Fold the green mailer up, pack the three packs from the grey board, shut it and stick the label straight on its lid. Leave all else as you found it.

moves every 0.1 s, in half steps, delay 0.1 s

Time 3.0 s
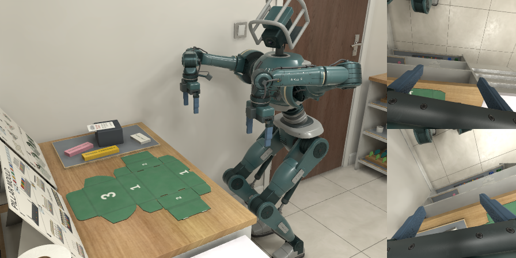C523 R498639638500600500539500408110e500596712 L558635544499600500539500408110e633580553

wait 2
L501500499501496501500
L503498494503492503500
L506498492504488504500
L507498490506484506500
L509500489508480509500
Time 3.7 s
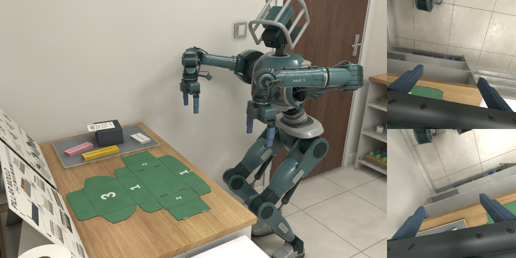C523 R498639638500600500539500408110e500596712 L559635543497600502545504411110e634582553

L510500487511476512500e527528496
L510502487514472512500e530532496
L507502490517470512500e528540495
L504506493518468513500e524548493
L500508494521468513500e521554493
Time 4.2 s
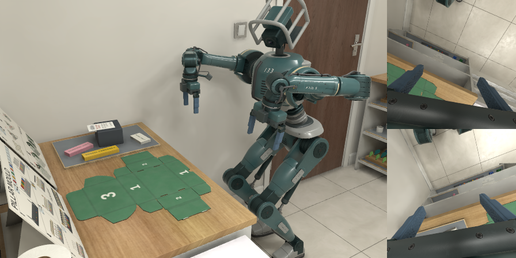C523 R498639638500600500539500408110e500596712 L561635540484598513565520427110e641591552

L494508497527468513500e514562492
L487510504529466513500e509568492
L477512511531468512500e500568492
L467510518535472511500e489570491
L459508523537476509500
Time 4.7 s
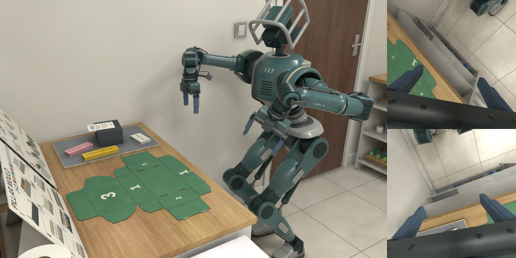C523 R498639638500600500539500408110e500596712 L557638541465589531579545458110e644608549

L448502533538480508500
L438494543538484505500e449566493
L431488552537488503500e438550493
L425482561535492502500e429546496
L421478568531498498500e415538498
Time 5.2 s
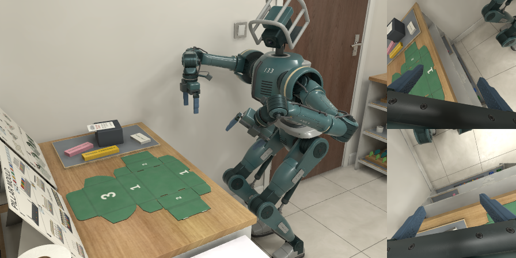C523 R498639638500600500539500408110e500596712 L541637553455571553580558490110e632626547

L418478573524508496500e407524501
L419484578513516496500e402510505
L422496578500522497500e401498510
L425508575489528500500e402488514
L432522565477532502500e412476515
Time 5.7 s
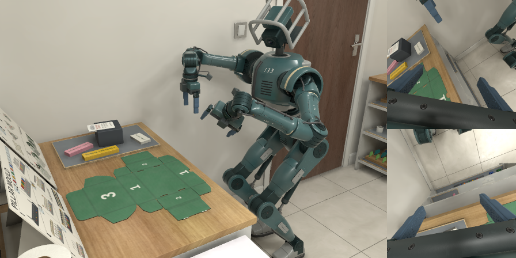C523 R498639638500600500539500408110e500596712 L519633573466566567581556486110e607631548

L444530554470534504500e422468517
L451532544466536502500e426464521
L456532535463536502500e433458523
L463526525463534502500e442456523
L470522515463532502500e447454523
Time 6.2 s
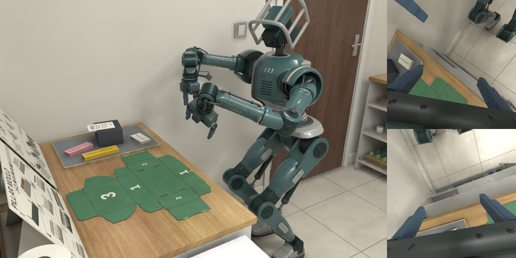C523 R498639638500600500539500408110e500596712 L504641586486584552569546444110e584622554

L472516508463530499500e453452526
Re500498500 L474510502465526501500e459454526
L479504495467524501500e467458523
L483500491469522499500e470458524
L486496488470518498500e477464522
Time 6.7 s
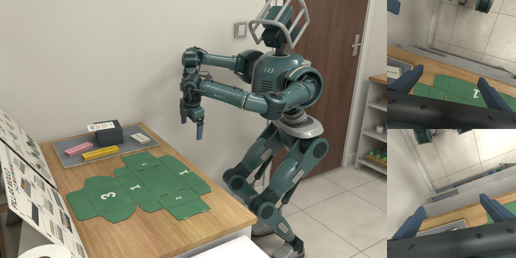C523 R498639638500600500539500408110e500596712 L497644587496597524550523416110e572610560

L488494487473514498500e483470519
L488492487479512498500e488472517
L492492489483510500500e490478513
L493494490487508498500e496484510
L496494493492504500500
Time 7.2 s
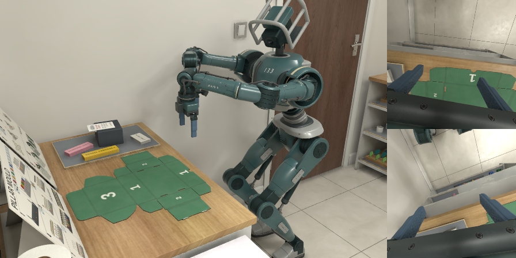C523 R498639638500600500539500408110e500596712 L494643584500600503539503408110e567602565

hold
L500500500
L500500500500500500500
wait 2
B501501500
B506504502
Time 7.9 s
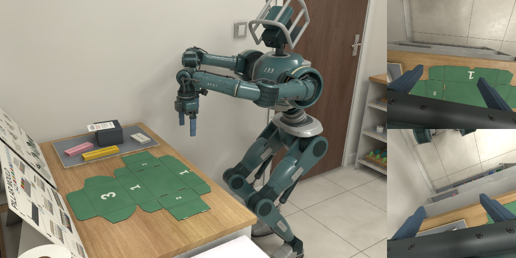C523 R498639638500600500539500408110e500596712 L494642583500600500538500408110e566600566

L500502500 B513510505
B521516507
B529521509
B535525512
B540529514
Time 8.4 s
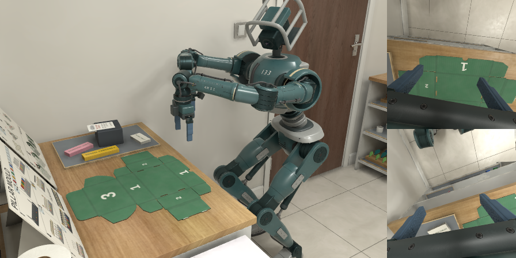C523 R492639624500600500541500409110e494596701 L490642569500600500541500409110e563600556

B544532515
B547535516
B548536516
B549537516
B548535516
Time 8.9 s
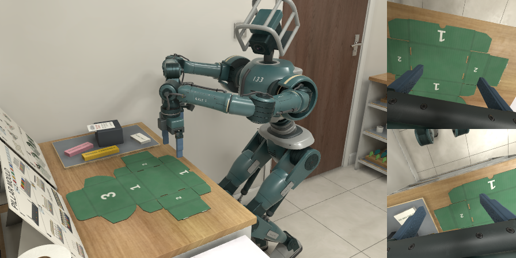C523 R480639590500600500546500411110e478596668 L481642535500600500546500411110e555600528

B546534516
B542531515
B537528513
B532524511
B526519509
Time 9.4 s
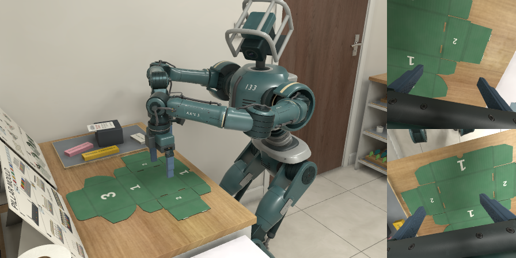C523 R471639558500600500551500414110e464596634 L474642503500600500551500414110e549600499

B519513506
B511508503
hold
hold
hold
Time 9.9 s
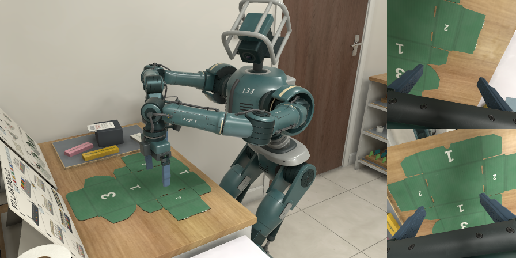C523 R468639548500600500553500415110e459596622 L473642493500600500552500415110e547600488

hold
hold
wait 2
E488500
E462500
E428500
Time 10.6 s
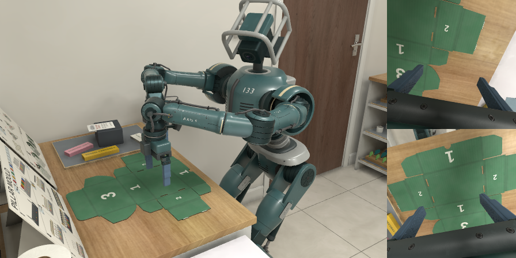C523 R468639548500600500553500415110e459596622 L473642494500600500552500415110e547600488

E398500
E381500
E379500
E396500
E428500
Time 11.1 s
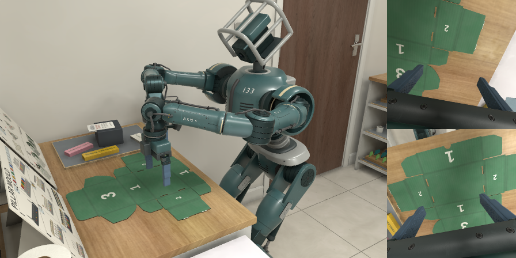C523 R468639548500600500553500415110e459596622 L473642494500600500552500415110e547600488

hold
hold
hold
hold
hold
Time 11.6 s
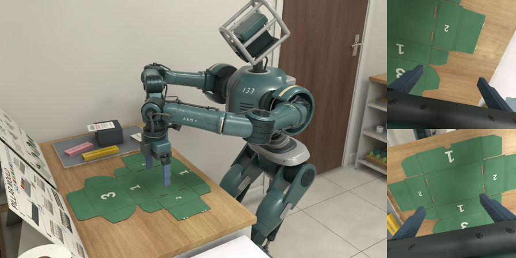C523 R468639548500600500553500415110e459596622 L473642494500600500552500415110e547600488

hold
R498500502500500500460 L500500500500500500460
R491506504500500500460 L500504500500500500460
R482512509500500500460 L500510500500500500460
R471520515500500500460 L498516500500500500460
R461524521500500500460 L498520500500500500460
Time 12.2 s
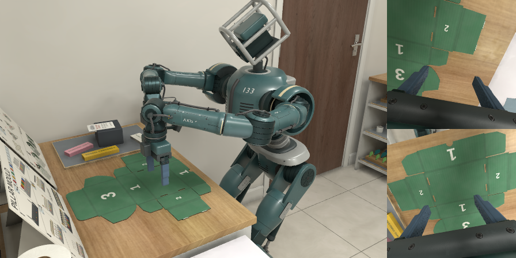C523 R465641550500600500553500415084e458597623 L473643494500600500552500415085e547601488

R452530526500500500460 L498522500500500500460
R446532528500500500460 L498526498500500500460
R443534530500500500460 L498532498500500500460
R443536530500502500460 L496534497500500500460
R443536530500502500460 L496536497500500500460
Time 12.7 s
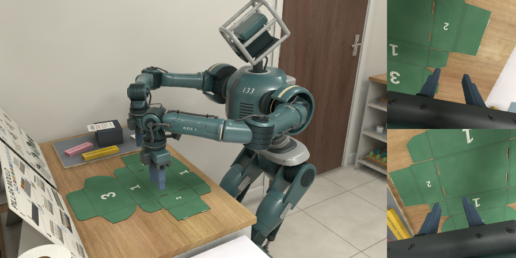C523 R452650557500600500553499415039e455602631 L472651493500600500552500415040e547604488

R443536530502500500465 L498538500500500500464
R444534528 L498538500
R443534530 L498536498
R443534530 L496532497
R445534530 L496528499
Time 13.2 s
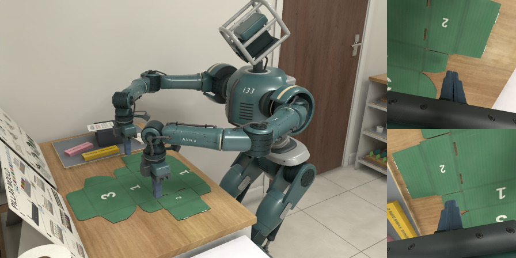C523 R436659565501600500552500415000e453607637 L471661493500600500552500415000e546609487

R450532527 L498524500
R457526522 L498518500
R466520516 L500516498
R477514512 L500512500e498498500
R489506506 L500506500
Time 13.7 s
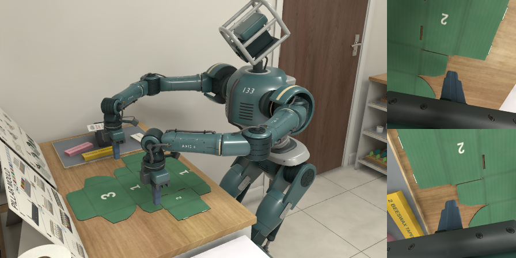C523 R424667571501600500552500415000e453611640 L471667492500600500552500415000e546612488

hold
hold
hold
hold
hold
R500516498 L500516498
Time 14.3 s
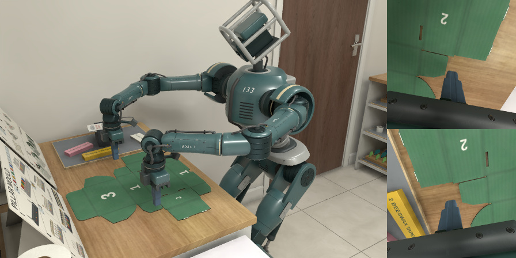C523 R423667571500600500552500415000e453611640 L471667492500600500552500415000e546612488

R503534496 L500530498
R503540494 L502536498
R505536495 L502532500
R503528496 L500526500
R500522498 L500520500
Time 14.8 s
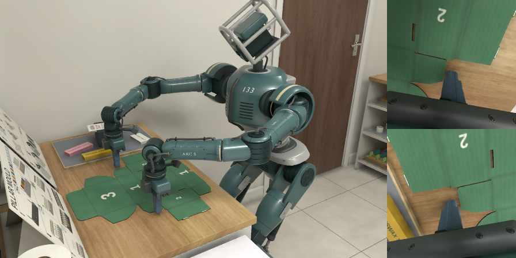C523 R424675570500600500552500415000e453615639 L471674492500600500552500415000e546615488

R500514500 L500512502
hold
hold
R503508493 L495504507
R507502487 L492502513
R509496485 L492496513
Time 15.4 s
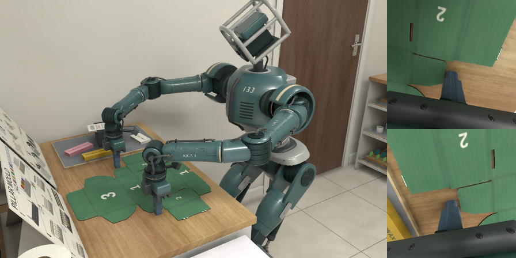C523 R424676570500600500552500415000e453615639 L471676492500600500552500415000e546616488

R506490491 L494490509500502500500
R503480494 L495480507
R503472493498500500500 L494472509
R506468489 L494468511502500500500
R509470485 L491468515
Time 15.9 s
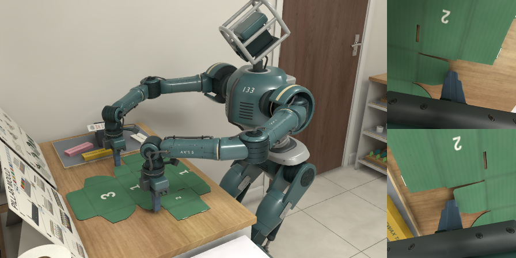C523 R425672568500600501552501415000e453614638 L470672494500600499552499414000e545615489

R512470482 L488470518
R509474483496500499500 L491476517
R497490506491500496500 L503490494507500505500
R482508529487500493500 L518508471513500508500e535506474
R476528538495500495500 L524528460507500503500e533510478
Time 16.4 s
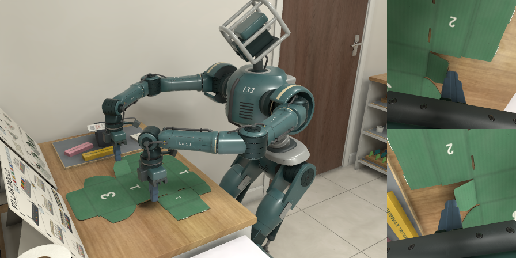C523 R426666567501600498552498414000e453611638 L469666496499600501552501415000e544612489

R482542531504500501500 L518542469498500498500
R493540513506500503500 L506540489494500497500
R505530495504500503500 L497530507
R512516478 L488516522
R515506472496500497500 L485506528504500503500
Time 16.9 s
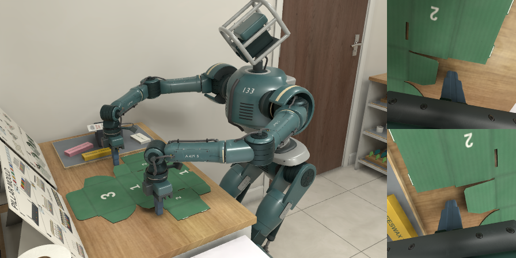C523 R423675572501600498552498414000e453616642 L472675490499600502552503414000e548616486

R514496478483500491500 L488496522515500509500
R506490489470500484500 L494490511528500515500
R506484491460500476500 L494484509542500524500
R507480487453500471500 L492478513547500529500
R512476480458500476500 L488474520540500524500
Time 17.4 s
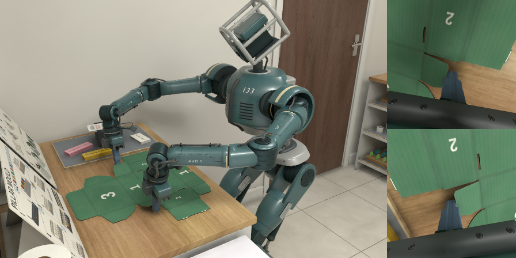C523 R426673567513597478550475417000e453619646 L469674495487597522550525417000e552620485

R515474476470500484500 L485474524529500518500e511510494
R512484482485500491500 L489484516515500509500
R503496493
hold
hold
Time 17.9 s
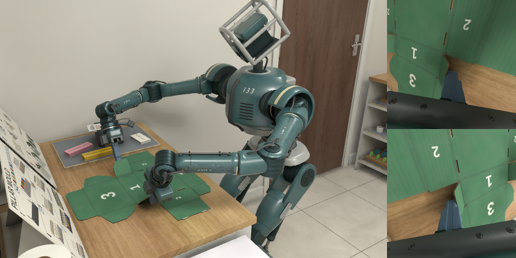C523 R428669563526586457545450426000e453623651 L467669499474587543545550426000e556623483

hold
hold
L500502502
hold
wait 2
R512492482504500503500 L488492520498500498500
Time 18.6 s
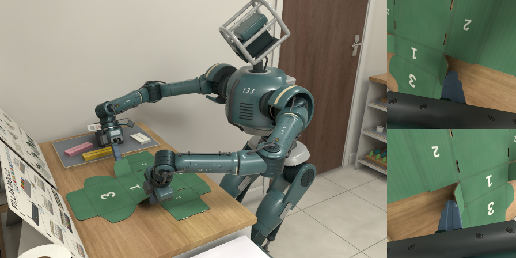C523 R428669563526587457545450426000e453623651 L467669499474587542545550426000e556623483

R521484465507500505500 L476484538493500497500
R524484458511500506500e498472459 L473484544489500494500
R524490458515500509500e499472451 L476490542485500491500
R524502460517500509500 L476502540483500491500
R522512461515500509500 L476512538485500491500
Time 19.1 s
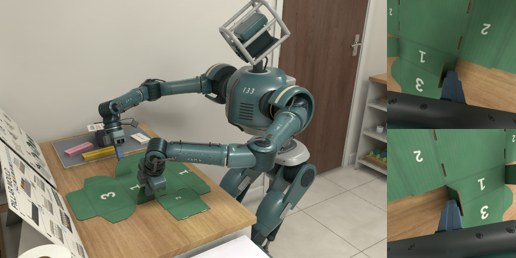C523 R433666555522591464547458422000e453619643 L462666508479591536547542422000e548620486

R518522467511500506500 L482522531489500494500
R515528472509500506500 L485530526491500496500
R511532484505500505500 L490534519494500497500
R506530489504500503500 L494530511496500497500
R503520496 L497518506
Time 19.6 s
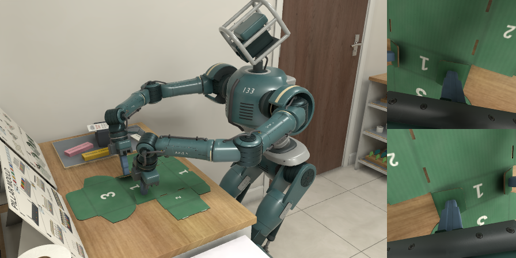C523 R438672547516595474550470419000e454618632 L457672516484595526549530418000e540620493

hold
hold
R499486504504500501500 L500486498496500497500
R494466509507500503500 L506466491493500495500e494472501
R483450527515498509500 L515452474483500491500e496454499
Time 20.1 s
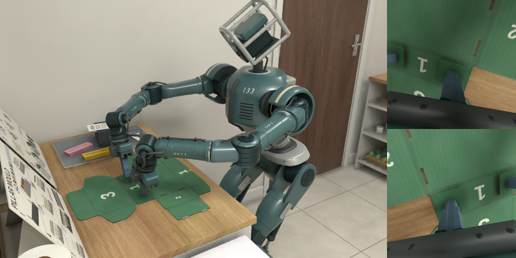C523 R438673547515596476550472418000e455618631 L457673516486596524550528418000e539620493

R473452544524498515500 L524454460476500485500
R467470555526500515500 L530470449474500485500
R470488562524502515500 L539486444478500486500
R498498573515500509500 L564498465487500492500
R533502584 L589502490494500497500
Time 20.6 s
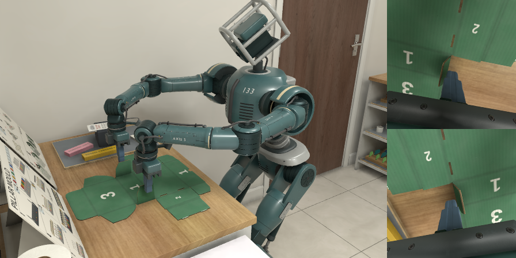C523 R431663558503600495552494415000e454610633 L464664505497600505552506415000e540610492

R555506586502500500500 L602506509496500499500
R564510579 L600510519e580498456
R572516573502500500500 L600516529498500498500e574498465
R577520565 L597518539e564506473
R580522564504500499500 L594522542e557508480
